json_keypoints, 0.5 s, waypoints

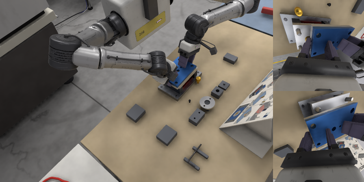R 395 -175 141, -5 41 -91, -10 90 42, 43. L 383 -65 141, 5 -41 -91, 10 -90 42, 43. Base. Camera 880 -633 967, -52 30 -80, 65 74 -15
{"right": {"points": [400.5, -224.1, 250.5, 398.0, -203.0, 128.3, 391.8, -146.1, 154.5]}, "left": {"points": [377.1, -15.4, 250.5, 386.0, -93.5, 154.5, 379.5, -36.3, 128.2]}, "base": [0.0, 0.0, 0.000]}

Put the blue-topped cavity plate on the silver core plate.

{"right": {"points": [377.5, -182.6, 248.8, 374.3, -155.5, 128.1, 368.2, -101.8, 155.5]}, "left": {"points": [354.3, 13.4, 248.8, 363.2, -67.3, 155.4, 357.4, -13.3, 128.0]}, "base": [-0.1, -0.1, 0.000]}
